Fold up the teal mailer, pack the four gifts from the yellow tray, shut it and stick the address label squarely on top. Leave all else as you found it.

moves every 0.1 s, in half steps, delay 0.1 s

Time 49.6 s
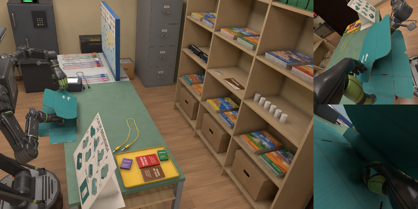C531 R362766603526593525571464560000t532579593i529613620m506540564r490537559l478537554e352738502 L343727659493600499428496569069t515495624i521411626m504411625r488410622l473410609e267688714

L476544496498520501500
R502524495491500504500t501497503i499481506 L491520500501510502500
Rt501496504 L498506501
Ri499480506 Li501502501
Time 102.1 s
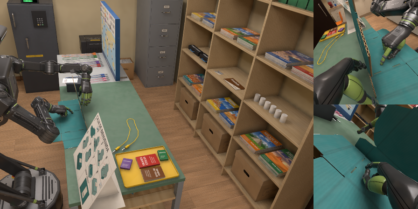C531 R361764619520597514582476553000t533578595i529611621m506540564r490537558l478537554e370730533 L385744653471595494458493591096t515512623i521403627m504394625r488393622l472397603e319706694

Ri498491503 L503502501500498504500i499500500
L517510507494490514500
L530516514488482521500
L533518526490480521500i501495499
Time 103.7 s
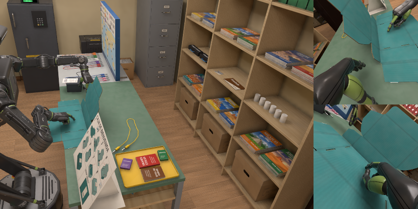C531 R372763597522596517577472557000t533578595i529609621m506540564r490537558l478537554e371719503 L381741686477597495428486568096t515512623i521394624m504394625r488393622l472397603e302700706

R503512492 L466454486514472493500
R503510492 L463452480513472496500
R499510494 L465452475513472498500
R494508492i499497501 L473456473509478500500
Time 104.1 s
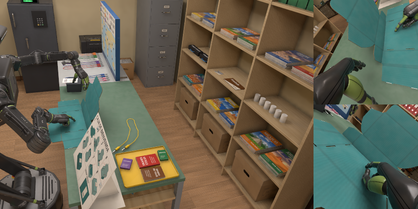C531 R372765596523596518577471558000t533578595i530612620m506540564r490537558l478537554e370719501 L373731684483598503414484549096t515512623i521394624m504394625r488393622l472397603e290695711

R488506490i498495502 L479462475504484500500
R484506490496504502500 L481466476503486501500
R479504490i498494503 L481466476503488501500
R475504490i499493503 L479466477503488501500
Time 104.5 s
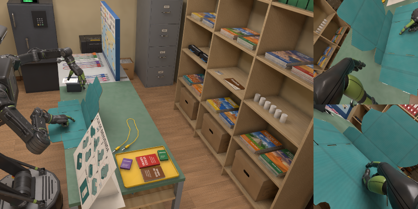C531 R370765595523596517577471557000t533578595i529615619m506540564r490537558l478537554e369720501 L368723679483598505408482535096t515512623i521394624m504394625r488393622l472397603e287692712

R471496496500500500500i499492503e498510510 L479466472503486501500
R460474513506498490500i500491504e499520525 L481464453504484503500e521484501
R457458526511494486500i500490504e499524534 L483468444503486505500
R473470518508496489500i501498501e500514522 L490480462502492504500
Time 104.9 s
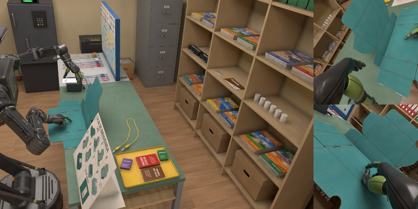C531 R364763595526595519576468556000t533578595i528610621m506540564r490537558l478537554e368723503 L364716672481598505405481525096t515512623i521394624m504394625r488393622l472397603e289689712

Ri501502499
R499498498
Ri500503499
hold
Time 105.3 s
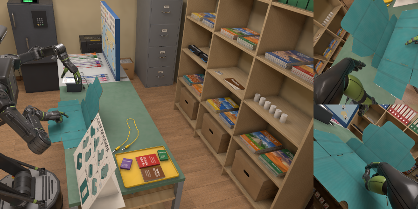C531 R361759598530593523574462556000t533578595i529609622m506540564r490537558l478537554e368725506 L363714668480598505405479521096t515512623i521394624m504394625r488393622l472397603e292688712

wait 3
B498500500
R496498497 B489498501
B475494503
B461490504
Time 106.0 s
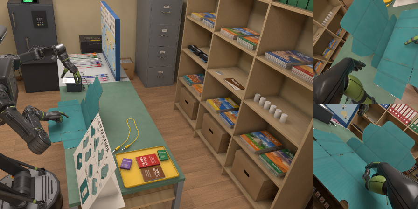C531 R361760597530593523574463556000t533578595i529610621m506540564r490537558l478537554e366725505 L363714668479598505405478521096t515512623i521394624m504394625r488393622l472397603e290688711

R489494492 B451488505
B446488505
B449489505
B458490504
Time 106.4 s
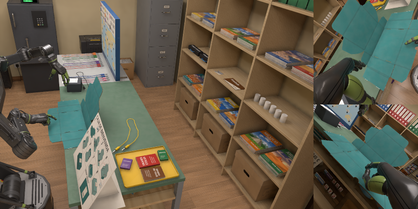C531 R342759586530593523573462557000t533578595i529610621m506540564r490537558l478537554e350725495 L343713656480598505404479520096t515512623i521394624m504394625r488393622l472397603e271688700

L512504505498500501500 B471493503
L511504504 B486497502
hold
hold
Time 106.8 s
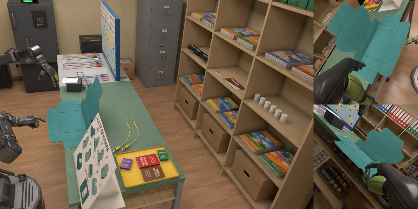C531 R330759579530592524572462558000t533578595i529610621m506540564r490537558l478537554e340725489 L330713649480598505404479519096t515512623i521394624m504394625r488393622l472397603e259688693

hold
hold
hold
hold
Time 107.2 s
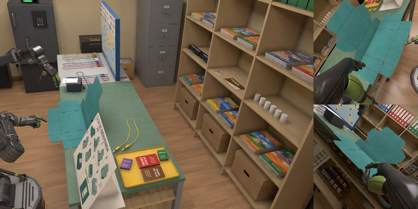C531 R332759581529593523572463558000t533578595i529610621m506540564r490537558l478537554e340725489 L332714651479598504404479519096t515512623i521394624m504394625r488393622l472397603e259688693

hold
hold
hold
hold
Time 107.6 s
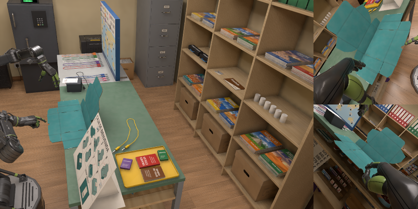C531 R331759580529593524572462558000t533578595i529610621m506540564r490537558l478537554e340725489 L331714650480598504404479519096t515512623i521394624m504394625r488393622l472397603e259688693

hold
hold
hold
hold
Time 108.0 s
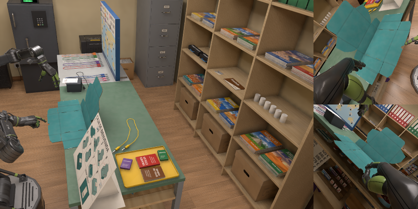C531 R331759580529593524572462558000t533578595i529610621m506540564r490537558l478537554e340725489 L331714650480598504404479519096t515512623i521394624m504394625r488393622l472397603e259688693

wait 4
R534482474495500507500
R569464450487500515500
R583454438487500518500
R581454437487500518500e508394422
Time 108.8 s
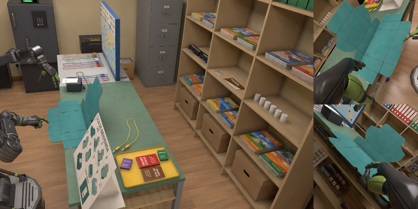C531 R338756575524595519574469559000t533578595i529610622m506540564r490537558l478537554e342717482 L331714651480598504404479519096t515512623i521394624m504394625r488393622l472397603e259688693

R576456442487500518500 L500500496
R570460447488500517500 L504504494501500502500
R557466458489500514500 L512512487501498506500
R547474468492502511500 L519518479503498510500
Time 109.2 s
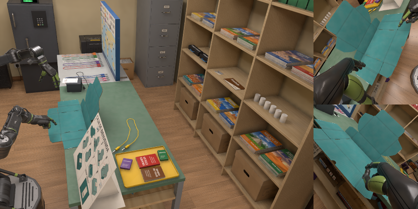C531 R355747563512599509577485562000t533578595i529610622m506540564r490537558l478537554e342697466 L332714650479598504404479519096t515512623i521394624m504394625r488393622l472397603e260688693

R532484479 L527526473502498513500
R516490487496504502500 L533532468503496514500
R501496497500504500500 L538538461502496517500
R492502506503504496500 L544542458503496519500
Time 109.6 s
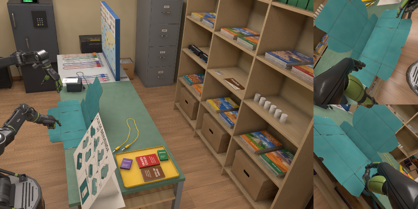C531 R362744557507600505579492561000t533578595i529610622m506540564r490537558l478537554e341691463 L337720645470595505406469516096t515512623i521394624m504394625r488393622l472397603e271691689

R481510516504504494500 L550550453504496521500
R470516524504504491500 L556556447504496522500
R462520528506504490500 L559560444504494525500
R460522531508506489500e514540538 L560560441504494527500
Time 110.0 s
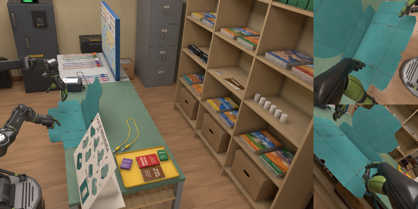C531 R359746561511599507580487559000t533578595i529610622m506540564r490537558l478537554e342695466 L348731635454589506412454513096t515512623i521394624m504394625r488393622l472397603e288694678

R458522532508506489500e513544540 L556556445505496524500
R456522529507504487500e507550541 L552552452504496521500
R449528528509504487500e500560540 L547550456503496519500
R443534529512502483500e491568545 L542544459502496517500
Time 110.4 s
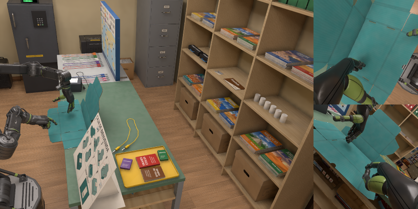C531 R351751567519597512581477554000t533578595i529610622m506540564r490537558l478537554e344705474 L361743623437578506423437508096t515512623i521394624m504394625r488393622l472397603e305697660

R428546527513502478500 L530530471504496512500
R418558523516502474500 L516520483503498505500
R425568520516502474500 L504518491499500503500i502492498m500494500r500495498
R443574515516502474500e452570529 L499516494i503488496m501491499
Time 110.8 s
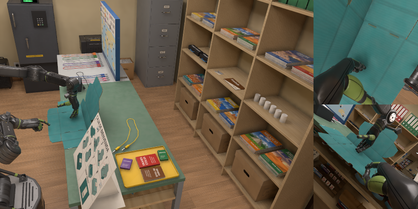C531 R336760573534592522577460550000t533578595i529610622m506540564r490537558l478537554e339723483 L367748617430571506429430504095t515512623i519404627m504400626r487399623l472397603e314696644

R475580512516502474500e462550523 Li504485495m501489499r501491497
R505578511515504477500e471536519 Li504483494m501487499r501490497
R530552512512504483500e489516514 Li505481493m501486498r501490497
R545520513506502490500 Li505479492m501484498r500489497
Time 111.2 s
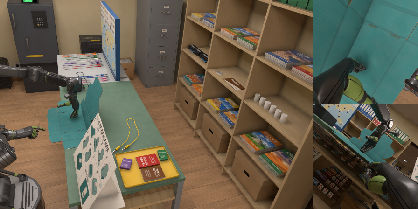C531 R330777576551581531569441542000t533578595i529610622m506540564r490537558l478537554e330735489 L368748617431572506428430503094t515512623i519404627m503401626r487398622l472397603e314696644

R547498514 Li505478492m502483498r500489497
R538486510 Li505478491m502483497r500489497
R521466505497500504500 Li506477490m502482497r500489497
R507452501496500509500e520480495 Li506477490m502481496
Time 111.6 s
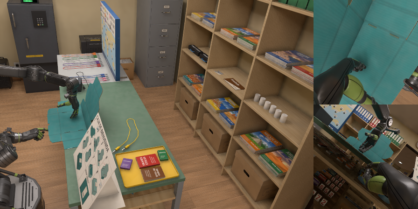C531 R339778579555577532566436539000t533578595i529610622m506540564r490537558l478537554e332733490 L367748617431572506428430503096t515512623i520401626m504399626r488395622l472397603e314696644

R507438501492500515500e527472496 Li505480492m502481496r499490497
R513428503488500521500e532466497 Lm501481496r499491497
R522424509486500525500i501502499e538460504
R536424513484500526500i501506497e542452513 Lm501482496
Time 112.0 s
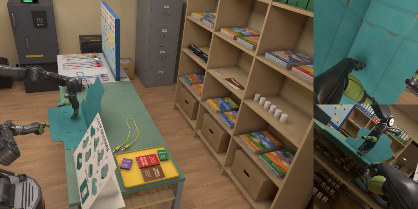C531 R340767579546585527573447543000t533578595i528605624m506540564r490537558l478537554e337728488 L368747616431572506428431503096t515512623i522396624m504396625r488392621l472397603e314696644

R547434519483500529500i501508497e546446517 Li503485494m501482496
R558446522482500531500i501510496e544444521 Li503487495r499494498
R567466527484500526500i501508497e538450517 L494526501496502500500i502488495m501482495r499495498
R577486529489500519500i501508497e526460516 L489528501496502491500m501482495r499496498
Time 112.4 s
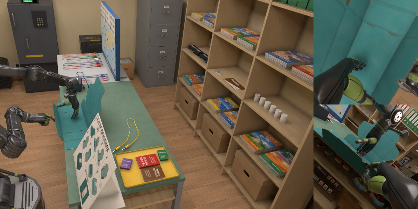C531 R347754582527595516581469549000t533578595i528606623m506540564r490537558l478537554e346717492 L368747616432573506427432503096t515512623i522394624m504395625r488390621l472397603e314696644

R572510527495500512500i502509496e513478509 L483530502496502482500i502490495r499497498
R555524522 L480532501495502476500i502492496m501481495r499498499
R516506505i502509496 L479534502494502474500i501496499m501481496r500502501
R474478488499502503500i501509497 L479532502495502476500i500499500r501505502
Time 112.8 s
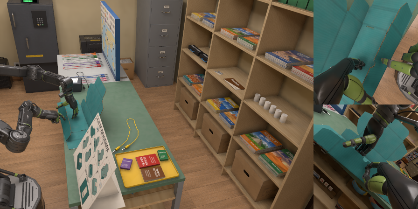C531 R360754586518598511584479551000t533578595i529608621m506540564r490537558l478537554e350712494 L367749616446584505416446505096t515512623i522392622m504395625r487387619l472397603e308700655

R440470474496502506500i501507497 L482528500496500488500i500503502r501505502
R428474462492500511500e503496496 Li499504502m502479496
R454468443491496513500i500502499e502474468 Li499503501m502479496
R490458427490494516500i499496502e496450430 Lm502478496r500501500e503500496
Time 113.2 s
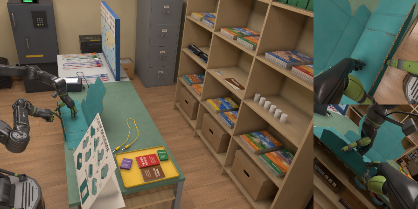C531 R349749582514599509584483551000t533578595i530617618m506540564r490537558l478537554e350712493 L365751616460592504408460506096t515513623i523393624m504395625r488392621l472397603e301703662

R523454421490492516500i499493503e486436409
R545454424491490513500i499494503e476430402
R561458429494490510500e467434407 Lt499499500
R573464435494492510500i500499501 L494522501
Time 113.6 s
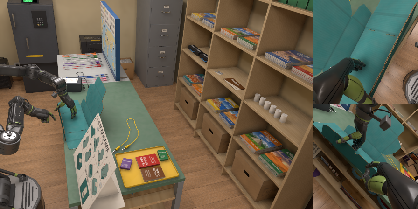C531 R351740565504600502582495557000t533578595i529611620m506540564r490537558l478537554e347699475 L365751616460592504409460505096t516513623i522394624m504395625r488393621l472397603e302702663

R583472443495492507500
R592478452497492504500i500499500
R596488463499494503500 Lm503478495
R596496472498496501500 Lt499499500
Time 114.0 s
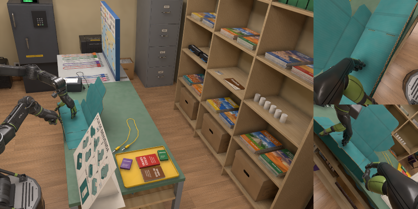C531 R368733553499600499578501562000t533578595i529610621m506540564r490537558l478537554e340690462 L365751616460592504409460505096t515513623i522394624m504395625r488393621l472397603e302702663

R598502482500496500500
R603506487501496497500
R608508488503498496500
R602508489503498496500e519502524 Lt500499500
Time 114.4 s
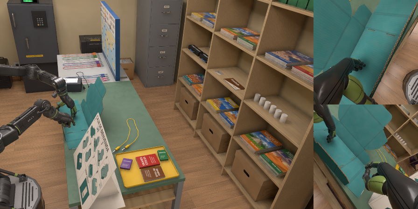C531 R389733548499600499576502565000t533578595i529610621m506540564r490537558l478537554e341690463 L365751616460592504409460505096t515512623i522394624m504395625r488393621l472397603e302702663

R564506493e513500516 Lt500498500
Re505498506
R501502502 Lt499497500m503477494
Lt499496501m503476494
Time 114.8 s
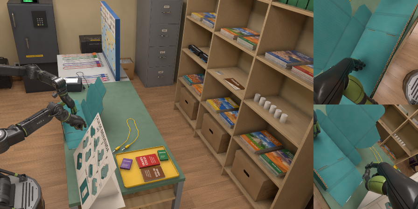C531 R403734546500600500576500566000t533578595i529610621m506540564r490537558l478537554e344690466 L365751616460592504409460505096t515511622i522394624m504396625r488393621l472397603e302702663

hold
hold
Lt500498501
R503502505
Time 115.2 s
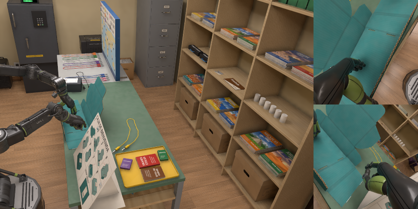C531 R403734546500600500576499565000t533578595i529610621m506540564r490537558l478537554e344690466 L365751616460592504409460505096t515509623i522394624m504395625r488393621l472397603e302702663

Lm504476494
hold
hold
Lt500498500m503476493
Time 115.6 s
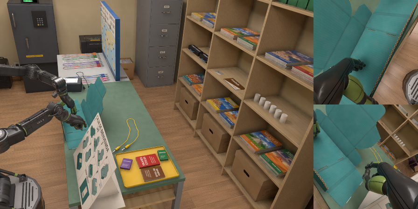C531 R403735547500600500576500565000t533578595i529610621m506540564r490537558l478537554e344690467 L365751616460592504409460505096t515510623i522394624m504395625r488393621l472397603e302702663

hold
Rt500499502m500500501
Rt499485515i497499501m500498511r500498504l501500501
Rt493453531i495497503m499510541r499499529l502496512 Lt499498501
Rt488426528i493496503m499541557r498527558l500507541
Rt486429514m498565547r496560558l494540553
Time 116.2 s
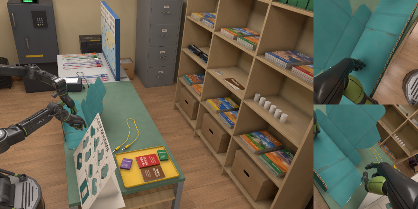C531 R403735547500600500576499565000t531563611i526609622m506538579r490534566l479536557e344690467 L365751616460591504409460505096t516509623i522394624m504395625r488393621l472397603e302702663

Rt488452499m499556521r498569533l493570534
R503500501t493477495l496556509 Lt500498500
Rm500511499r501519498l497531493
Rt499496499r500507498l499510495 Lm502477494
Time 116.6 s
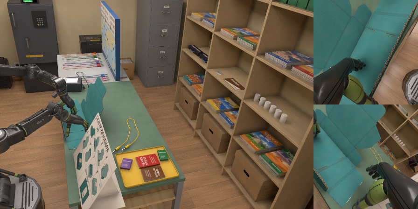C531 R403735547500600500576500565096t516492624i522606624m504602626r487600623l473594607e344690467 L365751616460591504409459505096t515509623i522394624m504394625r488393621l472397603e302702663

Rr500503499l499506497
hold
hold
hold
